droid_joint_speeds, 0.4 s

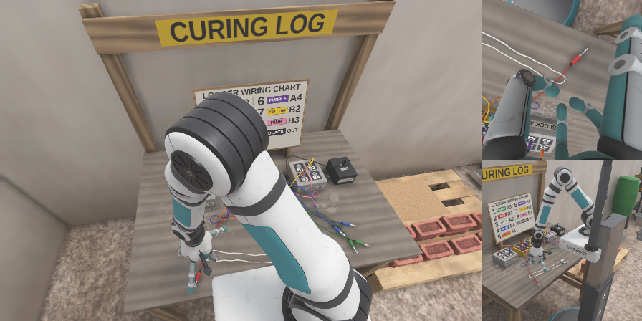R joints -47 33 133 -2 14 -6, 309 265 141, 1 0 -100, 59 81 0, 24, tips 0 -20 131, 112 -37 130, 12 16 132, -12 16 132, -113 -37 129. Torso joints 884. Base. Camera 17 175 976, 64 -12 -76, -18 -98 0

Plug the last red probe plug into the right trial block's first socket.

[-0.21, 0.43, -0.12, -0.02, -0.31, -0.25, 0.84, 0.000, 0.000, 0.000, 0.002, -0.001, -0.002, 0.000, 0.000, 0.000, 0.000, 0.000, 0.000, 0.000, 0.000, 0.000, 0.001, 0.000, 0.000, 0.000]
